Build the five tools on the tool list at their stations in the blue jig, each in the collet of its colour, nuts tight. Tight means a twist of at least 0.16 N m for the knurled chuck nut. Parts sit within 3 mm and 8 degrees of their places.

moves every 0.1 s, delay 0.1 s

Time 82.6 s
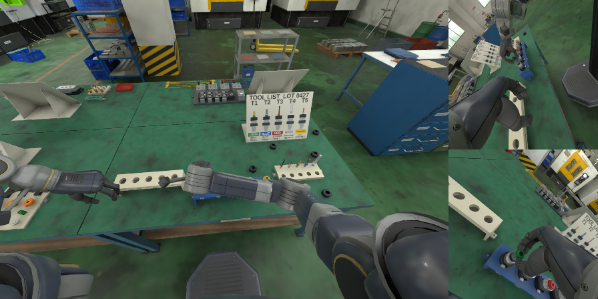C549 R472639328500600500483500599017t515530624i524563625m506561625r490543556l478542551e552612300 L398620301500600500406500467040t515481624i524426625m507426625r490460566l479461560e381595225

R501502499
R502507500
R503510500t502511497i498491497m500498499
R503512499
R501512499
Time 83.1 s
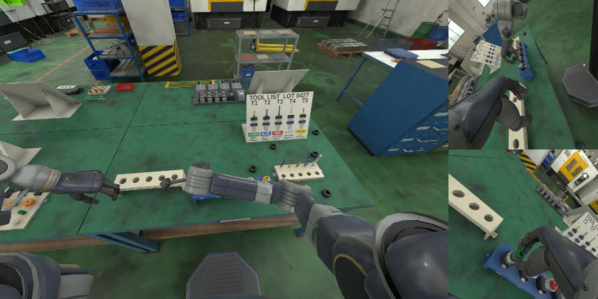C549 R472642328500600500483500599017t516530624i524563625m506561625r490543556l478542551e552613299 L398620301500600500406500467040t515481624i524426625m507426625r490460566l479461560e381595225

R501509499
R501505499
hold
hold
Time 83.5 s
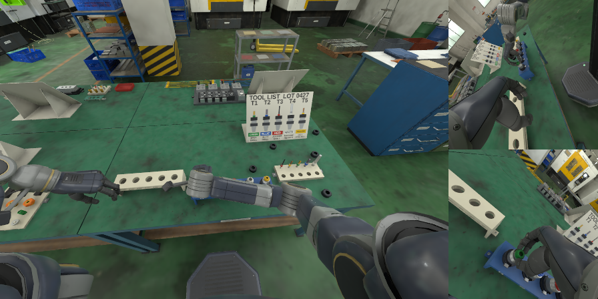C549 R472646328500600500483500599017t516530624i524563625m506561624r490543556l478542551e553614297 L398620301500600500406500467040t515481624i524426625m507426625r490460566l479461560e381595225

hold
R501499499500499500500t501506499i499495499m500499500
Rt500499500i500499500m500499500
R501499499500498500500t500498500i500502500m500502500
Rt500497500i500503500m500503500
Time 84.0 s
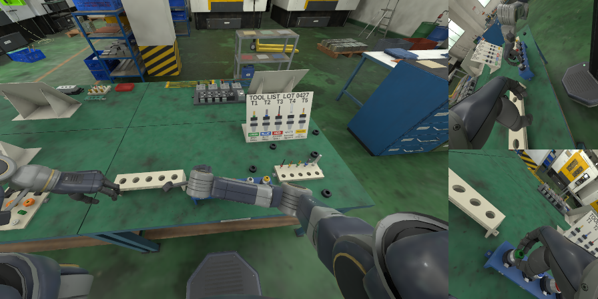C549 R472646328500600500482500598018t516529624i524563626m506561625r490543556l478542551e553614297 L398620301500600500406500467040t515481624i524426625m507426625r490460566l479461560e381595225

R501493499500500500500t500497500i500504500m500505500
R504486501t500493500i500508500m500509500r500499502l500499501e500494507
R517485508500495500500t500485500i500515500m500516501r500500504l501497503e518494504
R532487517499486500500i500514500m500515501r500498506l501498505e538496497
